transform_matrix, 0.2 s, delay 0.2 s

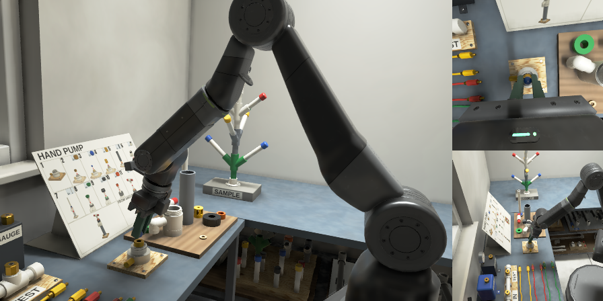R 602 198 90, 30 15 -94, 45 -89 0, 17. Base. Camera -146 614 476, 72 -67 -20, -67 -74 6
matrix: 0.840 0.454 0.297 0.602 0.427 -0.891 0.155 0.198 0.335 -0.004 -0.942 0.090; gripper: 0.017
base: 0.000 0.000 0.000

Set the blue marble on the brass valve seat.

matrix: 0.840 0.455 0.296 0.601 0.428 -0.891 0.154 0.197 0.334 -0.003 -0.943 0.080; gripper: 0.014
